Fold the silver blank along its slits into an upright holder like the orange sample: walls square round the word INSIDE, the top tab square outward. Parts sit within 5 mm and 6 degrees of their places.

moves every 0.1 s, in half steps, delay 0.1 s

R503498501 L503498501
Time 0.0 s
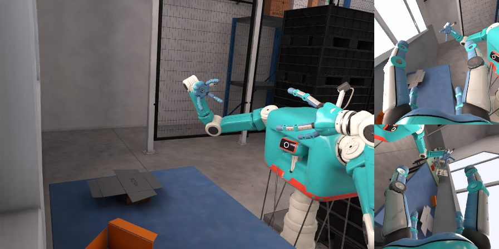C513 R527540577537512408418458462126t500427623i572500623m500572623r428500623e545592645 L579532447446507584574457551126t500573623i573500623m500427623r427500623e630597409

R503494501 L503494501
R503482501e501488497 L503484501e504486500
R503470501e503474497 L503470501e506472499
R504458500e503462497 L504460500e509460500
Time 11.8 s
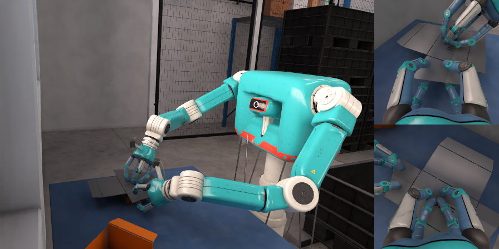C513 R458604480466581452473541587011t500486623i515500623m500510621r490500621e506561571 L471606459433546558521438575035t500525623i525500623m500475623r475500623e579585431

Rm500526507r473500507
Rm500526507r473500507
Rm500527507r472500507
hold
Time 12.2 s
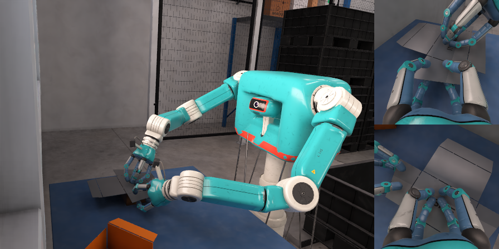C513 R458604479466580452473541587013t500486623i515500623m500512622r488500622e506561571 L471606459433546558521438575035t500525623i525500623m500475623r475500623e579585431

Rm500527507r472500507
Rm500527506
L497498499500502500500
Rm500528506r471500506 L497492499497504503500
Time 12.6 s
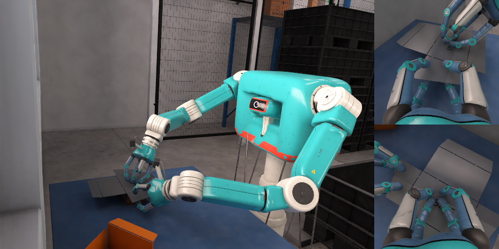C513 R458604479466580451473541587014t500486623i515500623m500513622r487500622e506561571 L471606459433546558522438575035t500525623i525500623m500475623r475500623e579585431

L497482497494506507500
L497476499491508510500
Rm500528506r471500506 L496472502490508511500
L495466504489508514500m500503499
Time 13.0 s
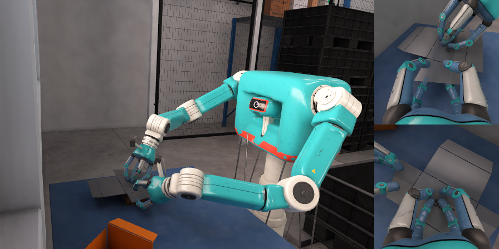C513 R458604479466580451473541587016t500486623i515500623m500514623r486500622e506561571 L471603459433546559528443577039t500525623i525500623m500472624r474500623e579584430

L494466507488510516500m500505498r502500499
Rr471500507 L494468511487510519500m500507498
L493470514487510519500r504500499
L493472518484512518500m500508498r505500499e496500506
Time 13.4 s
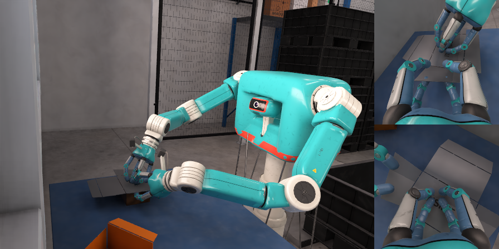C513 R458604479466580451473541587016t500485623i515500623m500514623r486500622e506561571 L471598460432544559539454580040t500525623i525500623m500471624r472500624e579584429

L492474521483514521500m500509497
L491476524482514523500m500510497r506500498
L492480526480514524500m500511497
Rm500527507 L491484528481516521500m500512496r507500498
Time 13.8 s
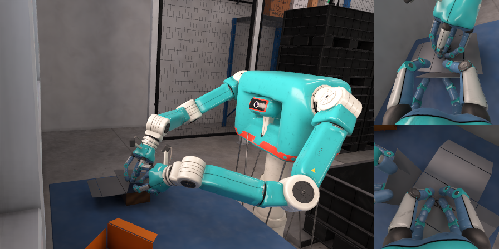C513 R458603479466580452473541587016t500485623i515500623m500515623r485500623e506561571 L470595463431542559552472581040t500525623i525500623m500471624r473500624e579584430

L491486528484514518500m500513496
L490490526490510513500
Rr471500506 L489492525m500510497r508500498
Rm500526506 Lr509500498
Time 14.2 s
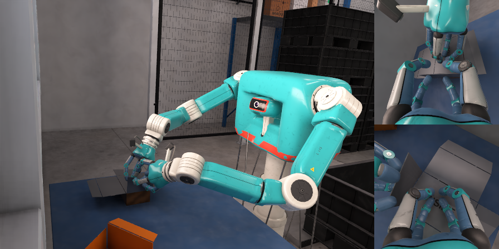C513 R458603479465580452473541587017t500485623i515500623m500516624r485500623e505561571 L469593466431541559560486579033t500525623i525500623m500478622r472500624e578583430

Rr472500506 L493498518r510500497
Lm500502500r512500497
Rm500525506 Lm500499501
Lm500497501r513500497
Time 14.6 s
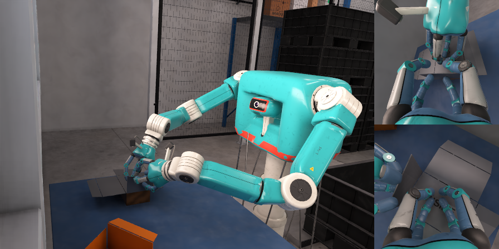C513 R458603479465580452473541587017t500485623i515500623m500516624r485500623e505561571 L469593467431541559560487579028t500525623i525500623m500483621r472500624e577583430

Rr473500506 Lm500496502r514500497
Lm500495502r514500496
Rm500524506 Lm500495502r515500496
L492498517m500496501r515500496
